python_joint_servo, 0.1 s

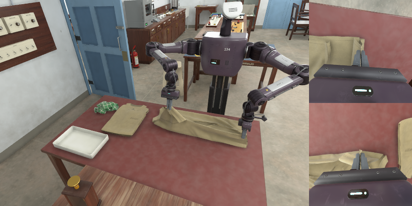R joints 98 60 -102 113 -73 -11 -39, 499 -253 216, 28 1 -96, 1 -100 -1, 4. L joints 73 54 -97 105 -67 -22 50, 455 228 78, 15 0 -99, 99 4 15, 2. Torso joints 801. Base. Camera 1441 124 932, -74 -38 -55, -41 91 -7
right.servo_j([1.707, 1.050, -1.773, 1.967, -1.281, -0.194, -0.678])
right.gripper.move(0.004)
left.servo_j([1.283, 0.937, -1.692, 1.839, -1.165, -0.379, 0.877])
left.gripper.move(0.002)
torso.move(0.801)
base.move(0.000, 0.000, 0.000)

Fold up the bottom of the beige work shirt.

right.servo_j([1.677, 1.015, -1.781, 1.904, -1.239, -0.213, -0.710])
right.gripper.move(0.000)
left.servo_j([1.286, 0.913, -1.687, 1.794, -1.180, -0.347, 0.866])
left.gripper.move(0.000)
